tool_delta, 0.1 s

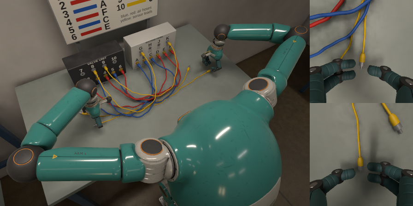R 331 809 794, 3 100 3, -54 -1 84, 21, tips 0 -20 130, 12 18 130, -12 18 131. L -238 809 445, -4 100 0, 47 2 -88, 21, tips 0 20 130, 12 -18 131, -12 -18 130. Base. Camera 850, 2 83 56, 100 -3 0

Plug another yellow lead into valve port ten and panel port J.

R501499525500500497500t500500500i500501500m500500500 L504501524501501505499t500500500i500500499m500500500 B500500500
